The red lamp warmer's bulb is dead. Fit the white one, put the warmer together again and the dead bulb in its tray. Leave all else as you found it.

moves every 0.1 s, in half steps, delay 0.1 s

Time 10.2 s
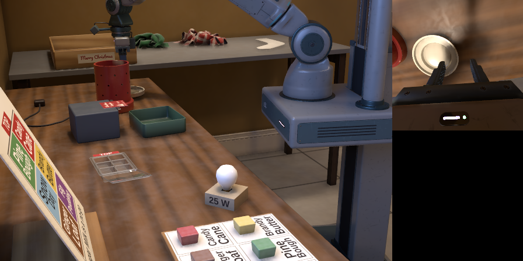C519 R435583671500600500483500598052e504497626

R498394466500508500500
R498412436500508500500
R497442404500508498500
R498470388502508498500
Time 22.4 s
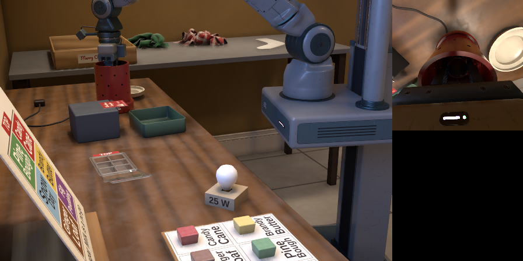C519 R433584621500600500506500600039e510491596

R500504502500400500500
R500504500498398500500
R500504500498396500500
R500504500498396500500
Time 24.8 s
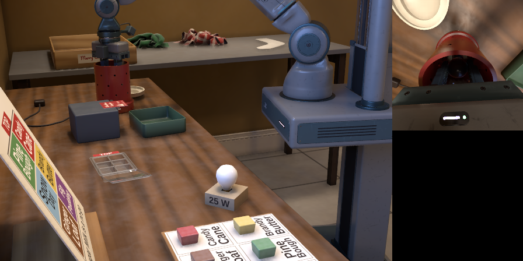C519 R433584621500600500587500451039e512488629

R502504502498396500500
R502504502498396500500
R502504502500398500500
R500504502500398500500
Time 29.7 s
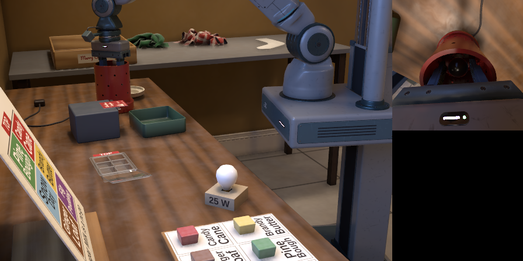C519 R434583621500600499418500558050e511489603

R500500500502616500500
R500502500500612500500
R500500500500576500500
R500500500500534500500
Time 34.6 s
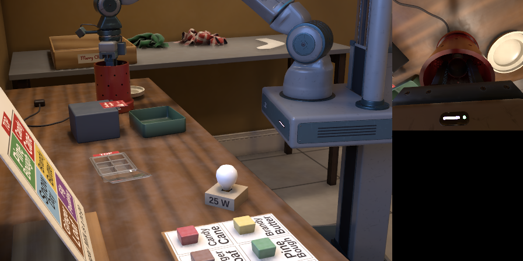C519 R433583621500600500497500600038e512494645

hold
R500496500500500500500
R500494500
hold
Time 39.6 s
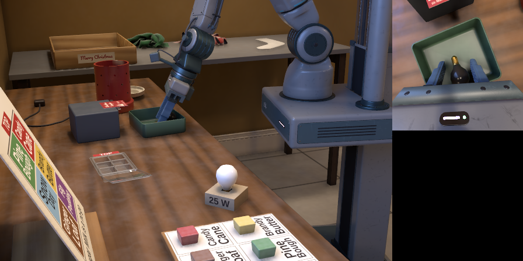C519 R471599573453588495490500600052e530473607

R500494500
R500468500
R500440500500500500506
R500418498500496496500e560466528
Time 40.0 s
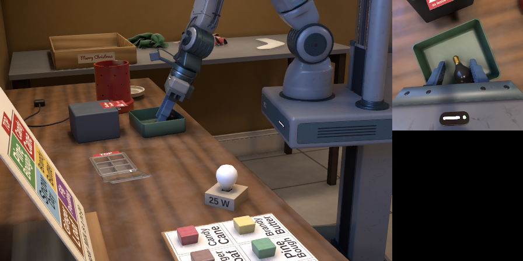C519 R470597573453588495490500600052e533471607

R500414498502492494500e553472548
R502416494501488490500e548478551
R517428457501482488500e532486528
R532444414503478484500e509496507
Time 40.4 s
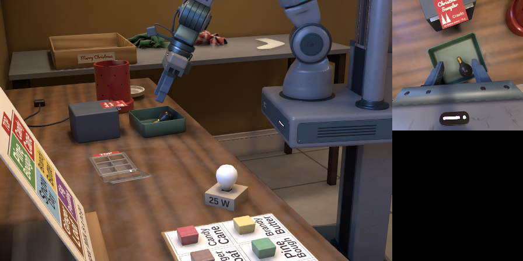C519 R471581572456590494486500599058e544465614

R542470383503476484500
R545492373503478484500
R547504370505480486500
R547506370505480486500
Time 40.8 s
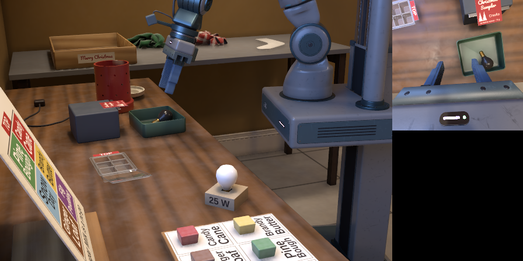C519 R478573552467594490471500596058e542466613

R545506371505480486500
R545506373505480488500
R545506373505480488500
R545506373505480488500
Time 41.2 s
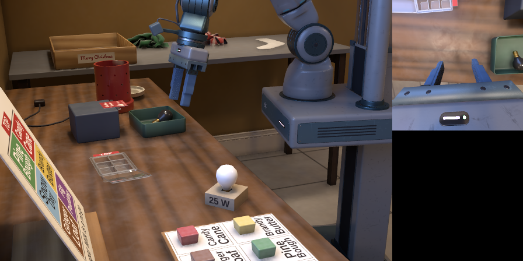C519 R487574526478597490458500591058e529474602

R543506373507480487500
R545506373507480487500
R545504373507480487500
R546504375507480487500
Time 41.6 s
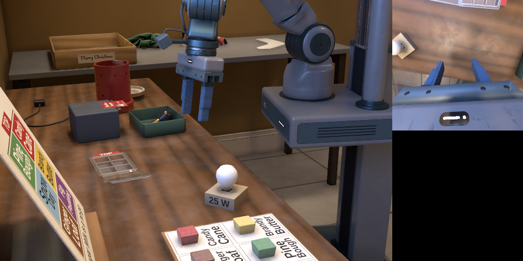C519 R496575500488599493446500584058e520486584

R544506375507480489500
R544506377507480489500
R535504395507484491500
R527504420506488494500
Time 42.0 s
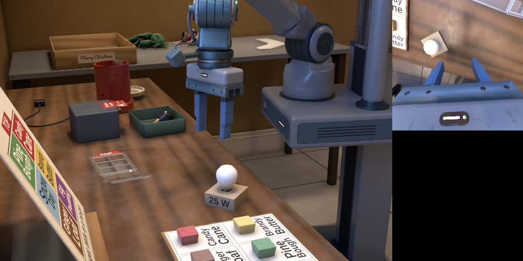C519 R504576475497600498435500576058e520502561

R515502455502492498500
hold
hold
hold
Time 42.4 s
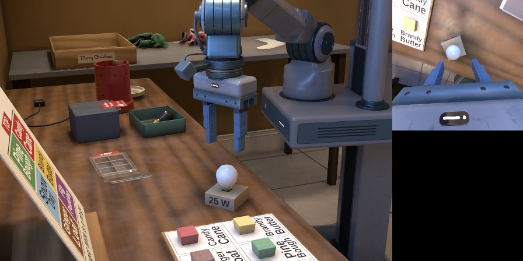C519 R509577463500600500430500571058e524511549

hold
hold
hold
R498498500
hold
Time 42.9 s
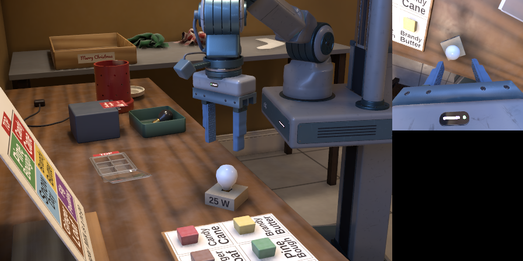C519 R508577464500600500430500571058e524511550

hold
R500498500
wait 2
R501526490
R505552480
R505566480
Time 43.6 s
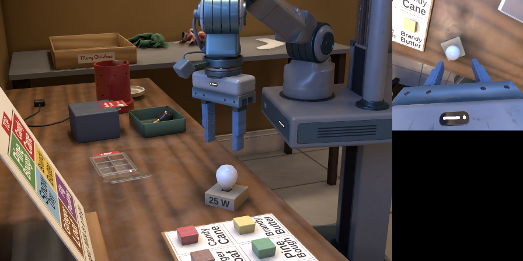C519 R508577463500600500430500571058e524512549

R503558488
R500550498
R500544498
R500528500
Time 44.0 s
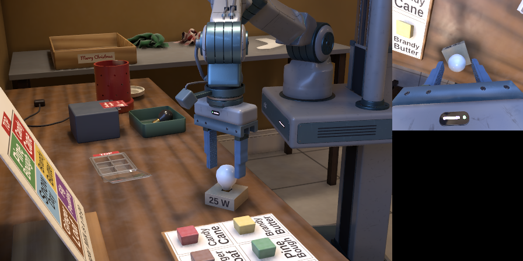C519 R508590460500600500430500571058e524518546

R500510500
R500500502
R500500502500500500476
hold
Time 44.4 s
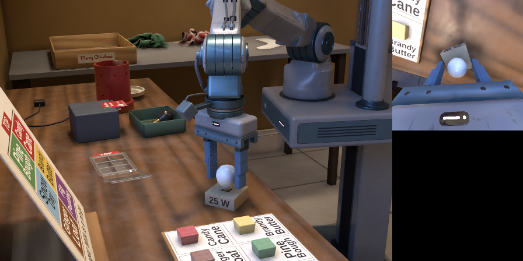C519 R509593460500600500430500571058e523520545

hold
hold
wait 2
R500478500
R500456500500502500500
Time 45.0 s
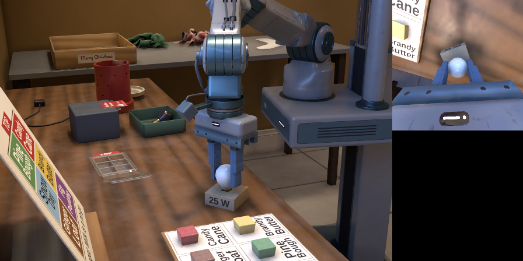C519 R509593460500600500430500571038e523519545

R500434500500504500500
R498428504500508500500
R489416521500514500500
R479408544500520500500e489444545
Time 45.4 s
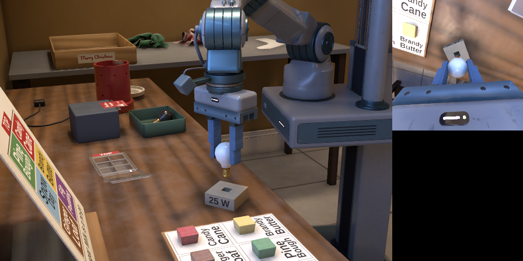C519 R508580461500600500433500574038e525515546

R463420575500520500500e473432572
R453442597500518500500e466430593
R447460610500518500500
R448464614500518498500
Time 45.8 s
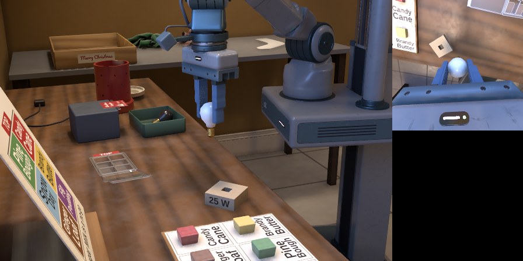C519 R501566476499600499443500582038e521502559

R448466612502518498500
R448466612502520500500
R448468612502520500500
R446468614500518500500
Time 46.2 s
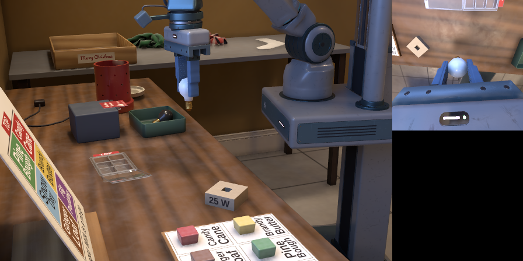C519 R491560499500600500455500589038e518490579

R446470614500518500500
R446470612500518500500
R448474612500520500500
R446480614500520500500
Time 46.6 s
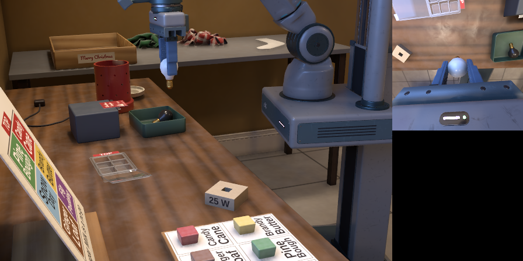C519 R480554522500600499467501594038e520481596

R444486616502518500500
R444488616502518500500
R444494616502518500500
R446498616500520500500
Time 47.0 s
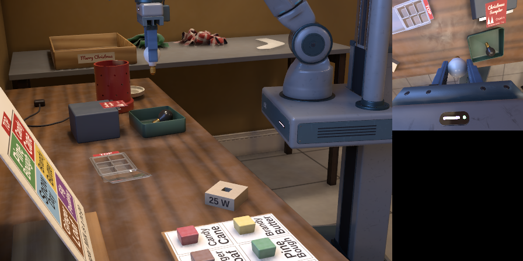C519 R469551545500600500480500598038e524477610

R446502616500520500500
R444504616500520500500
R444504614500518500500
R444504614500518500500
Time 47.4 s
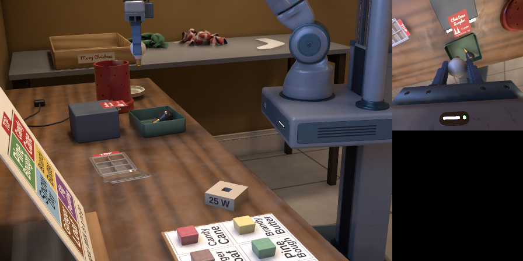C519 R458551568500600500493500600038e526475620

R444504616502518500500
R446504616502518500500
R446504616500520500500
R446504616500520500500
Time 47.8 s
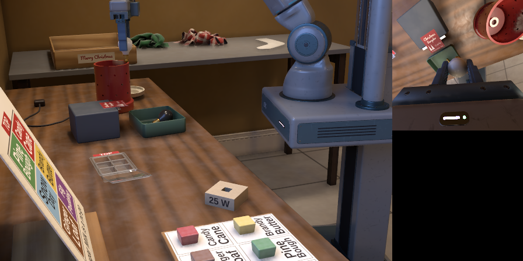C519 R448552592500600500506500600038e525477628

R444506616500518500500
R445506610500518500500
R456504593500516500500
R467502570502512502500
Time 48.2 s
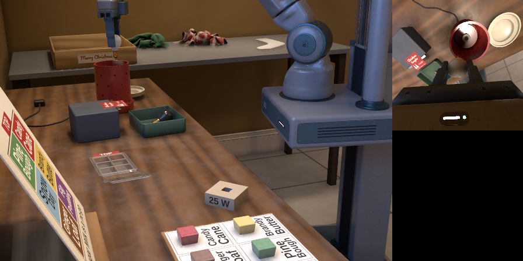C519 R437553614501600499519501598038e521482636

R483500537
hold
R500500500500500500500
hold
R500500500
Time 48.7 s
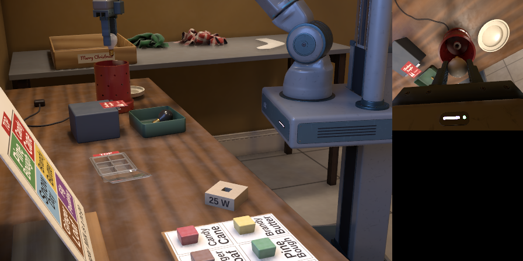C519 R434553621500600500522500597038e519485639

hold
R500504500500498500500
R498526500500492500500
R498552500500482500500e487516519
R498576500500474500500
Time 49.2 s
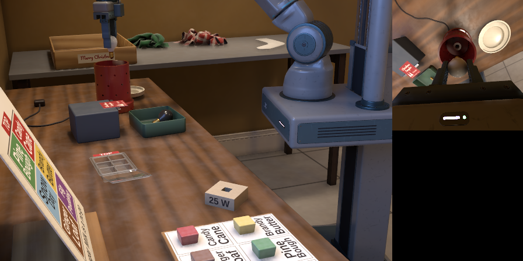C519 R434556621500600500519500598038e519485639

R500588500498470500500
R502580498498476500500
R502562498500484500500
R500546500500492502500
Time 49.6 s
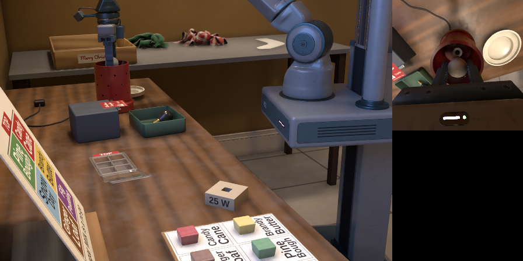C519 R434572621500600499501501600038e515490643

R500538500
R500522500500500500500
hold
R500500500
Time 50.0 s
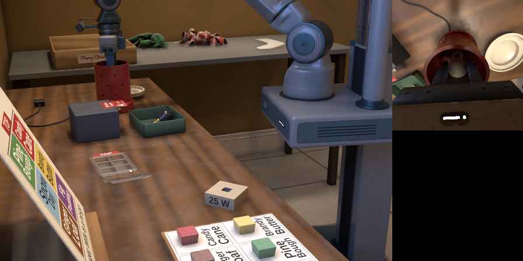C519 R433579621500600500499500600038e514492644

hold
hold
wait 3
R502500500
hold
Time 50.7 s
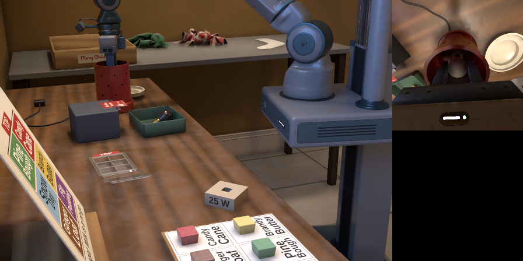C519 R434579621500600500499500600038e513493644

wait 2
R500502500
R500508500
R500512500
R500514500
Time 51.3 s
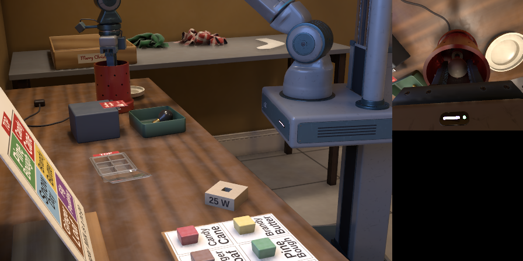C519 R434579621500600500499500600038e513493645

R500512500
R500512500
R500508500
R500508500
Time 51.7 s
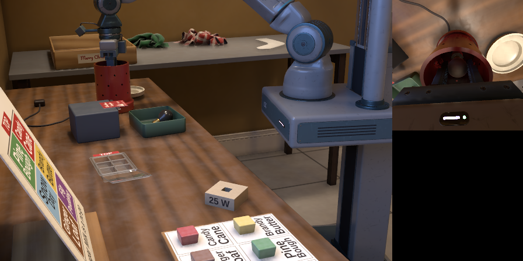C519 R434582621500600500499500600038e513494645

R500510498
R500500500
hold
hold
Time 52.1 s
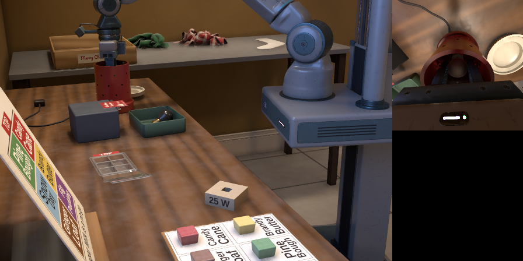C519 R433583621500600500499500600038e512494644

hold
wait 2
R504498502500508500500
R504500502500542498500
R504504500500578498500
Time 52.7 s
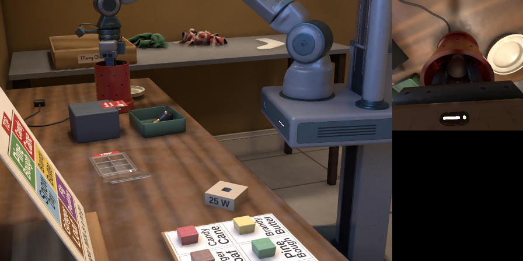C519 R433583621500600500501500600038e512494644

R502506500502598498500
R502506500502602498500
R502506500502604498500
R502506500502604498500
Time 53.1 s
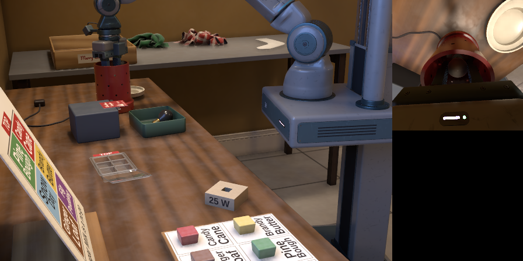C519 R433583621500600500556500583038e512491639

R502504500502604498500
R502504500500602498500
R502504500500602498500
R502504500502602498500
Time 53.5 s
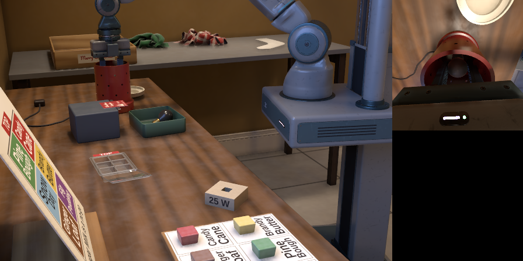C519 R433583621499600500597501526038e513489634

R500504500502604496500
R500504498500604496500
R500504498500604498500
R500504498500602500500
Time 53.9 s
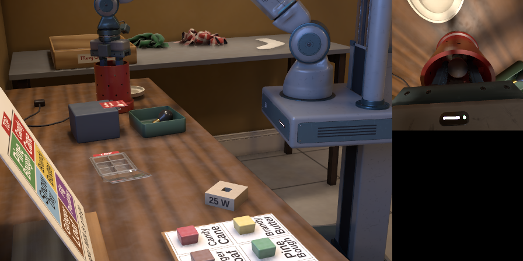C519 R433583621500600500590500457038e513488627

R500504498500602498500
R500504498500604498500
R500504498502604498500
R500504498502604500500
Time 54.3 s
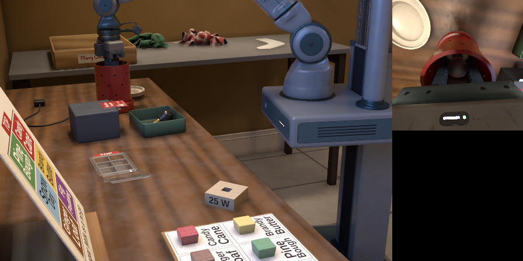C519 R433583621500600500541500409038e512487622

R500504500502602500500
R500504500500602500500
R500504500500602500500
R500502500502604498500
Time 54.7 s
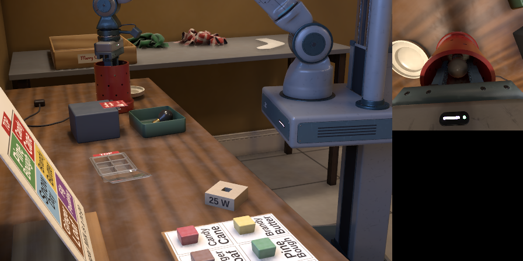C519 R433583621500600500473500404038e512486616

R500504500502604498500
R500504500502604500500
R500502500502602500500
R500504500502602498500
